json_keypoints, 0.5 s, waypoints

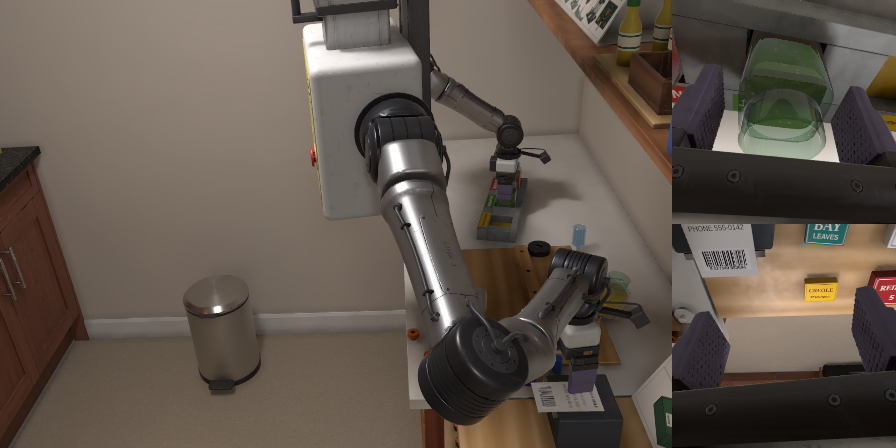R 280 -350 1067, 0 0 -100, 0 -100 0, 94. L 444 537 929, 0 0 -100, -39 -92 0, 82. Base. Camera -105 -1217 1861, 3 87 -49, 99 -8 -8
{"right": {"points": [280.1, -350.2, 1186.6, 280.0, -293.3, 1066.5, 280.3, -407.3, 1066.7]}, "left": {"points": [444.1, 537.6, 1048.8, 424.1, 490.4, 929.0, 463.5, 584.4, 928.7]}, "base": [0.0, 0.0, 0.000]}

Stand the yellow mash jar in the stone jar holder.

{"right": {"points": [280.2, -349.9, 1186.5, 280.1, -293.0, 1066.5, 280.3, -407.0, 1066.6]}, "left": {"points": [455.2, 497.8, 1110.4, 434.0, 451.0, 990.6, 472.3, 545.3, 990.2]}}
